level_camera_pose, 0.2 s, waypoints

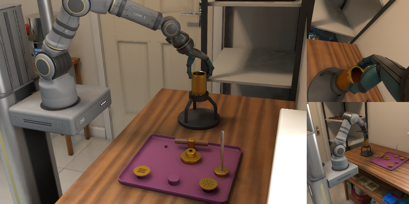R 142 451 1196, -2 100 0, 99 2 14, 48, tips 12 9 104, 18 69 105, 3 70 105. Base. Camera 636, -2 42 91, 100 5 0
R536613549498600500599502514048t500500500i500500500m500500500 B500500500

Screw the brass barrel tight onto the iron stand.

R536613549500600500590500457033t502523496i499484498m501489498
